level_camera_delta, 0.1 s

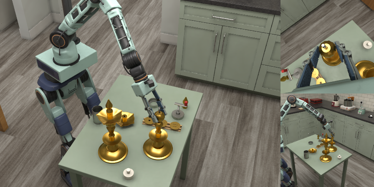R 78 1097 1129, 42 82 -38, -68 1 -74, 52. Base. Camera 2132, 0 65 76, 100 1 0

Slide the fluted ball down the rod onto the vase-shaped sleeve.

R499513500500500500491
